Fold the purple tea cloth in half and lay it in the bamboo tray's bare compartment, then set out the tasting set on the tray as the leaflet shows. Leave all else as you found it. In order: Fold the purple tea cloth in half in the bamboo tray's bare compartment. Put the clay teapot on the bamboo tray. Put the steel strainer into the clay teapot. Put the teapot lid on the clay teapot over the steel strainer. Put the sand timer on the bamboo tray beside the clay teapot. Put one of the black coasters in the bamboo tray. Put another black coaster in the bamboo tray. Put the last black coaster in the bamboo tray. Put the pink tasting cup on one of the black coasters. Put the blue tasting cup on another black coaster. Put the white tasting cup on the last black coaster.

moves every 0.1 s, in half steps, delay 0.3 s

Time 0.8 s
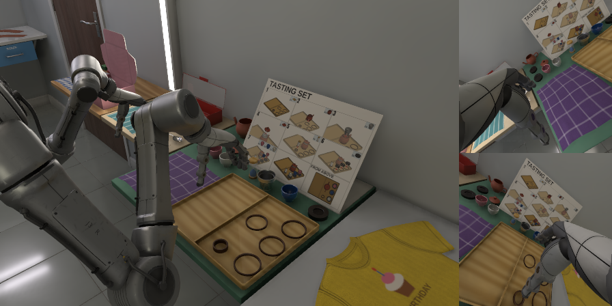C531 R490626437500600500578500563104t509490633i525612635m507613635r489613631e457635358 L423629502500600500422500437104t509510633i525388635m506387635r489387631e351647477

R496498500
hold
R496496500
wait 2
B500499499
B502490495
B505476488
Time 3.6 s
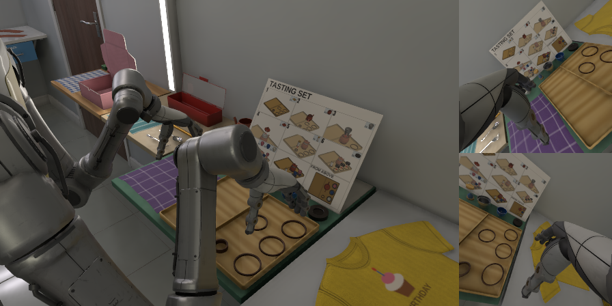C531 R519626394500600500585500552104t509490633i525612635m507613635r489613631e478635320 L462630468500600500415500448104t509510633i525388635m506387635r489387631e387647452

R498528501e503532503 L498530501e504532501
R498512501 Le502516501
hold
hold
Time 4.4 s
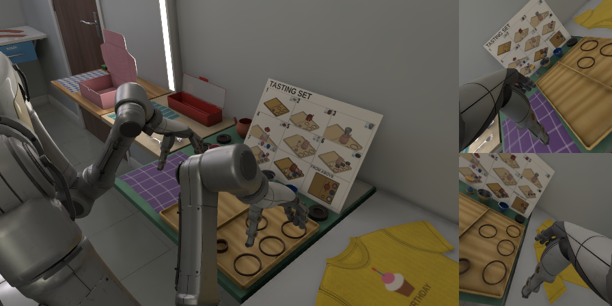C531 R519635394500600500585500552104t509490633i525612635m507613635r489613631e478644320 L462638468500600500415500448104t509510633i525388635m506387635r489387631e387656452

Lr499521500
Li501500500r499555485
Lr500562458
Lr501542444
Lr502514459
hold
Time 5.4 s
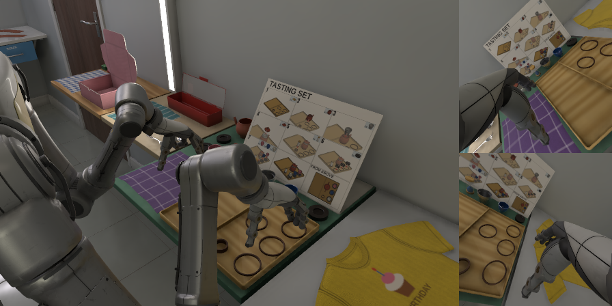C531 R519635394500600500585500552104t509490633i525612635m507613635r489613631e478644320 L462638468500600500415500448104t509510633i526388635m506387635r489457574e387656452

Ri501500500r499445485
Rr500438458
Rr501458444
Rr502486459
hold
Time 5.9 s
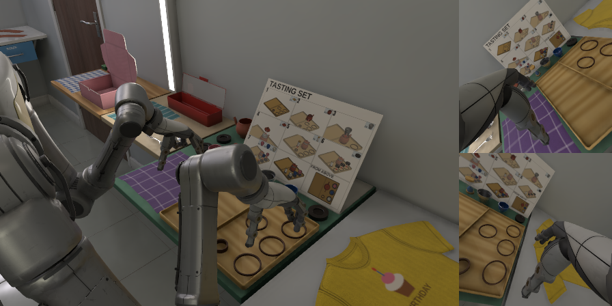C531 R519635394500600500585500552104t509490633i525612635m507613635r488585630e478644320 L462638468500600500415500448104t509510633i526388635m506387635r489457571e387656452

Rr501500495
R496498501t501504501i500498501m500498500 L498500501t501496501i500502501m500502500
R484500512500492500500t501507501i500494501m500495500 L498502508500508500500t501493501i500506501m500505500e492500520
R468502528500484500500t501509500i500491500m500492500 L499504518500516500500t501491500i500509500m500508500e483498541
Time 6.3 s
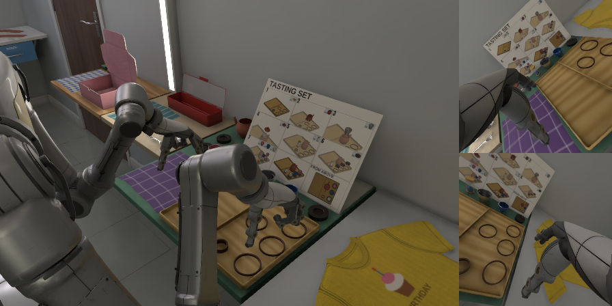C531 R519635394500600500585500552104t509490633i526612635m507613635r489543573e478644320 L462638468500600500415500448104t509510633i526388635m506387635r489457571e387656452

R447502549500474500500t502510500i500492499m500490500 L499508531500526500500t502490500i500508499m500510500e470492564
R433504563500466500500t502510500m500489500 L498510541501532498500t502490500i500505498m500511500e455486585
R426504570500462500500t501504500i500495499m500490500 L496512547499536498500t501496500i500505499m500510500e447482591
R424504571502462501500t501505500i500495500m500495500 L496512547498538499500t501495500i500505500m500505500e452480575
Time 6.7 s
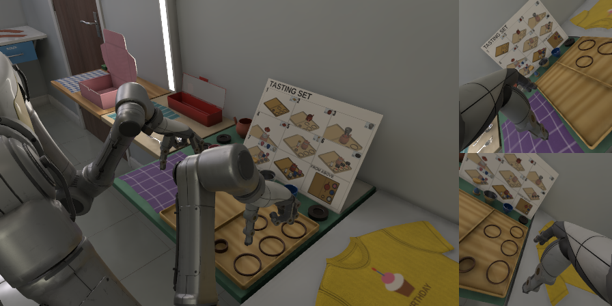C531 R516636397500600500582500557093t510497634i526605637m506608635r490543572e477644321 L462639469499600500412500453093t510503634i526395637m506393635r489457571e385655456

R421506572502460501500t500500499i500499500m501500500 L498514547498540499500t500499500i500502500m501500500e460482557
R422506570502460501500t500507500i500497500m500498500r500501499 L501514546499540498500t500493500i500503501m500502500r500500499
R422506570502460501500t500501500i500498500m500498500 L499516546499540498500t500499500i500502500m500502500r500499500
R424504571502460501500t500504500i500497500 L499514544501538498500t500497500i500503500
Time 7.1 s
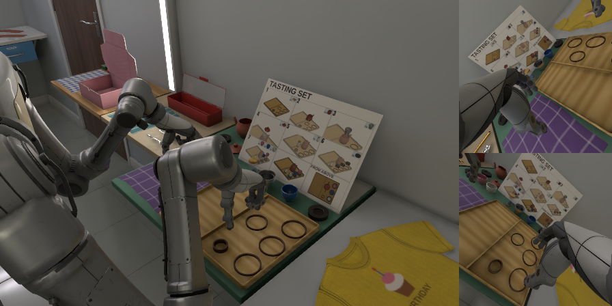C531 R504637409500600499567500574075t511505634i526598635m506596635r490543572e477645328 L462641477499600500404500473075t511495634i526402635m506404635r489457571e376652473

R423506573501460502500t500499500 L499516544501538498500t500502500i500501500r500500501
R423506573499460502500 L500516542501538498500
R422506570502460501500t500498500 L500518540499540498500
R422506570502460501500 L500518540498540499500
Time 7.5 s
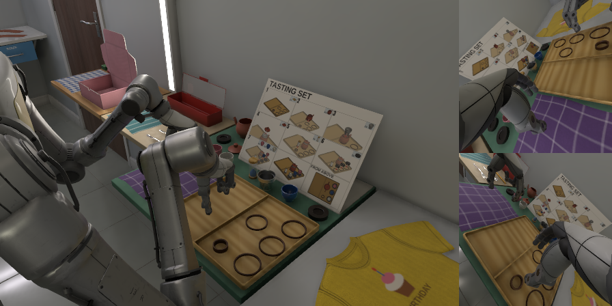C531 R488638425501600500543500590069t512509634i526595635m507594635r490544571e477645338 L462645487500600500400500503069t512490634i526406636m507406635r489456571e369648483

R422506570502458501500 L499518537500538500500
R424506571501458502500e527470556 L499518537501538498500e505476533
R424506571501460502500e548454554 L500518535501538498500e512476531
R424510571501460502500e549446559 L500518534500538500500e515474532
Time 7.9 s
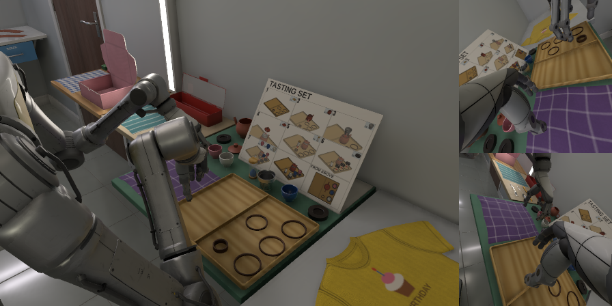C531 R471640440501600500515500599069t512509634i526594635m507594635r490544571e478644350 L462649496500600500405500531069t512492634i526406636m507406635r489457572e366642493

R425516569504460501500e548440561 L500518534500538500500
R425522567503460503500e548432563 L499518531500534500500
R431530562501460502500e525448562 L499514523501528498500
R436536560501462502500e496470561 L500510515500520500500
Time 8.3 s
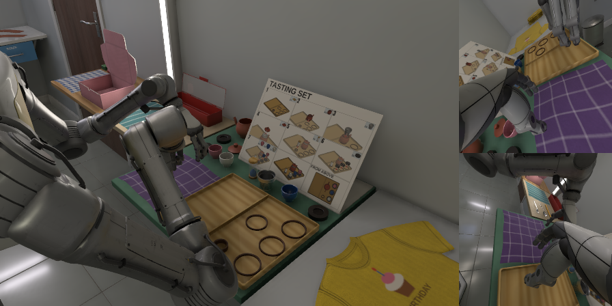C531 R453642458501600499482501598069t512508634i526594635m507594635r490544571e485636363 L463654505500600499420501560070t512492634i526406636m507406635r489457572e367636500

R441542555503462503500e481484555 L500502506
R447542549504464501500e477488549
R459538538502472501500 L499498498
R472528525502480501500
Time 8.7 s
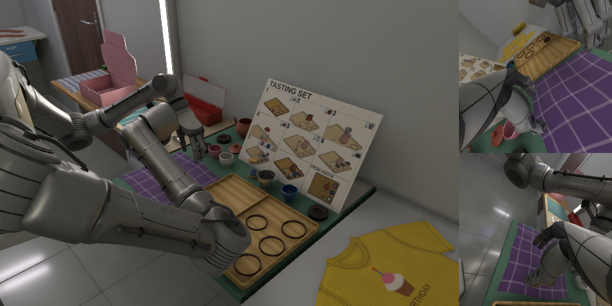C531 R438649472501600499454501589069t512508634i526594635m507594635r490544571e490625377 L463658511501600499435501576070t512492634i526406636m507406635r489457572e370632504

R486514512
hold
R499498498
hold
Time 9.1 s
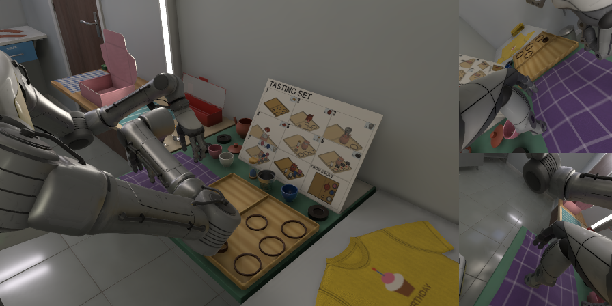C531 R429657480501600499436501577069t512508634i526594635m507594635r490544571e486623386 L463658511500600499435501576070t512492634i526406636m507406635r489457572e371632505

hold
R501498498
R501498496 L499498496
R504498495
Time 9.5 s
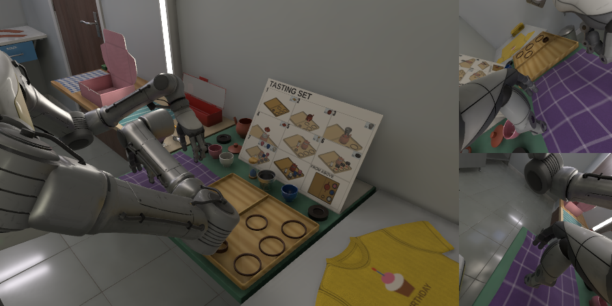C531 R429658481500600500435500576069t512508634i526594635m507594635r490544571e485623386 L463658511500600499435501576070t512492634i526406636m507406635r489457572e371632505

L499496496
hold
hold
hold
R499514498 L501516498
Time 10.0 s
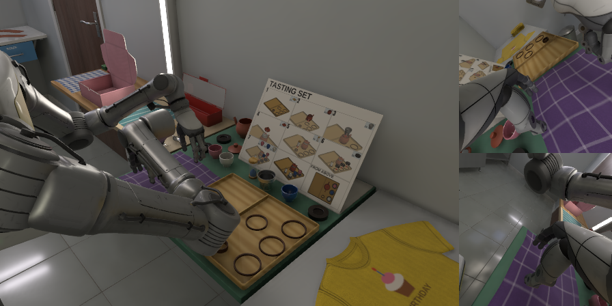C531 R429658481500600500435500576069t512508634i526594635m507594635r490544571e486623386 L463658511500600499435501576070t512492634i526406636m507406635r489457572e371632505

R499532498499498502500 L502534499
R500542500 L502542499502500499500
R500540500 L501540498
R499530498502500501500 L501530498
R499520498 L499520498
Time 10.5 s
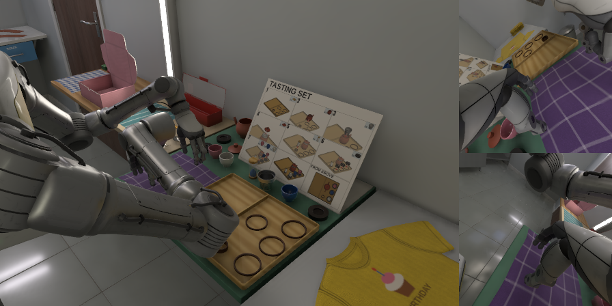C531 R429661481500600500435500576069t512508634i526594635m507594635r490544571e485624385 L463661511500600499435501576070t512492634i526406636m507406635r489457572e371633504

R501516498 L499514498
R499514498 L499512498
L501506498
hold
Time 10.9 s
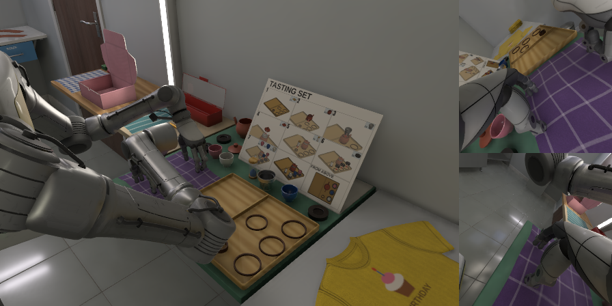C531 R429668481499600500435499576069t512508634i526594635m507594635r490544571e483627384 L463668511501600500435501576070t512492634i526406636m507406635r489457572e370635502

hold
R501502496t500503500i500498500m500498500 L499502498t500498500i500501500m500502500
R501500496t501506500i500494500m500495500 L498500499t501495500i500504500m500505500
hold
Rt501506500i500495500 Li500504500m500505500
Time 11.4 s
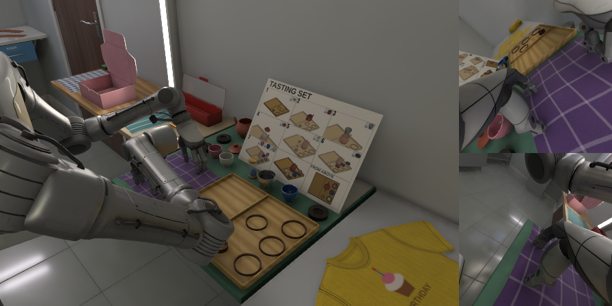C531 R429670481499600501435499576070t512508634i526594635m506593635r490544571e483627384 L463669511501600500435501576070t512492634i526407636m507407635r489457572e370635501

R499500498t501506500i500495500m500495500 L499500498t501495500i500505500m500505500
Ri500495500m500495500 Lt501495500m500505500
Ri500495500 L498500499i500505500m500505500
Rt501505500i500495500m500495500 Lt501496500i500505500m500505500
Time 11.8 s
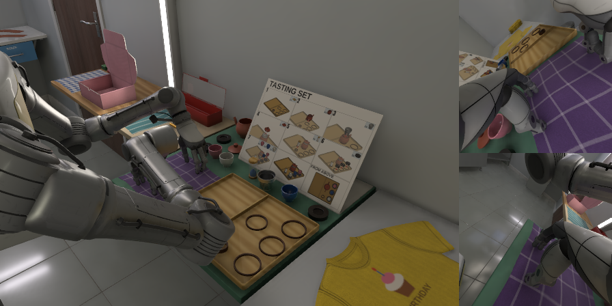C531 R429669481499600501435499576063t512510634i526588635m506590635r490544571e483627383 L463669511501600500435501576064t512489634i526408636m507410635r489457572e370635502

Ri500495500m500495500 Lt501496500m500505500
Rt501505500i500495500m500495500 Lt501496500i500505500m500505500
Rt501505500i500495500m500495500 Lt501496500i500505500m500505500
Rt501505500i500495500m500495500 Lt501496500i500505500m500505500
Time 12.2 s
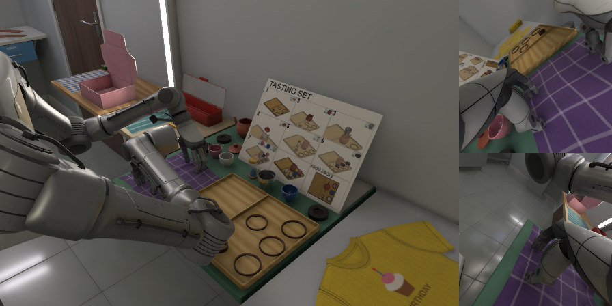C531 R429669481499600501435499576056t512513634i526583635m506587635r490544571e483627384 L463669511501600500435501576058t513486634i526411636m507413635r489457572e370635502

Rt501505500i500495500m500495500 Lt501496500i500506500m500505500
Rt501505500i500494500m500495500 Li499506500m500506500
Rt501505501i500494500m500495500 Lt501496500i499506499
Ri500493499m500495500 Li500507499m500506499
